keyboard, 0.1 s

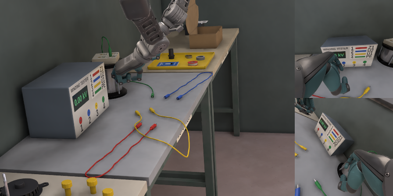R -44 492 1997, -18 98 5, -96 -17 -23, 12, tips 17 28 106, 17 66 108, 6 44 74, -10 40 66. L -111 478 1660, -1 88 48, 100 1 1, 11, tips 17 -28 106, 17 -66 108, 6 -43 75, -10 -40 66. Base. Camera 1422, -3 31 95, 100 9 0

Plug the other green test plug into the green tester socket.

R> d1 f8 k3 e1 l2 x1
